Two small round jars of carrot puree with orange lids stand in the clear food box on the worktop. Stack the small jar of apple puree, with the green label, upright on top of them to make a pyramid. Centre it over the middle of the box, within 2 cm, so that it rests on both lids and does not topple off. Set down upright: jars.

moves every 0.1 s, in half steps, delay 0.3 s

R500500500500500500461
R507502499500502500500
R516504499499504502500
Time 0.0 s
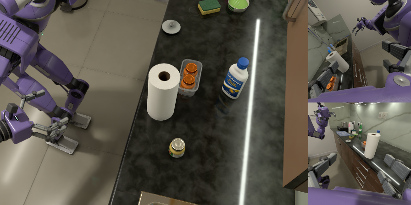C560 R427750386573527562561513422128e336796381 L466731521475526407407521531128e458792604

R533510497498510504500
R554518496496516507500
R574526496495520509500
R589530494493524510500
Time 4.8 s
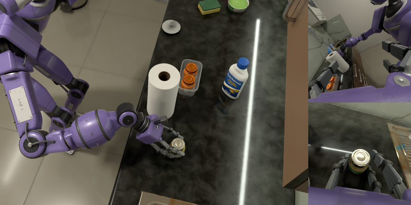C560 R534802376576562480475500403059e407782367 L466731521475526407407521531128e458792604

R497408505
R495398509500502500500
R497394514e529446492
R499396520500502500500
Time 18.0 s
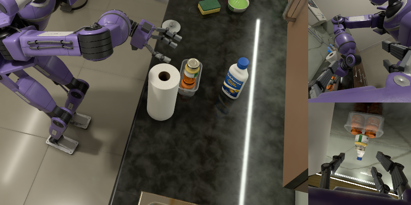C560 R529771468589527463538500592091e463707421 L466731521475526407407521531128e458792604

done
